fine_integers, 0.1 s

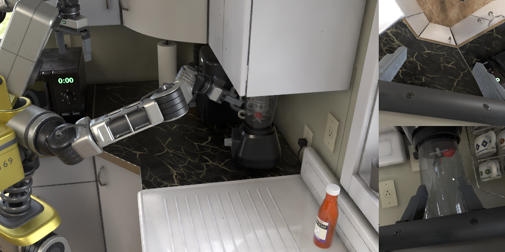R 646 -398 263, 67 -54 -51, 63 78 -1, 50. L 279 -12 462, 0 0 -100, 0 100 0, 110. Camera -581 -1090 948, 70 51 -49, 59 -81 0
64637,-39792,26332,7030,20185,-4117,4985,27935,-1190,46189,2,-31404,5,11000

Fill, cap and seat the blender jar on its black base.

61607,-37211,27732,7050,20180,-4124,8985,27892,-1178,46205,1,-31411,6,11000
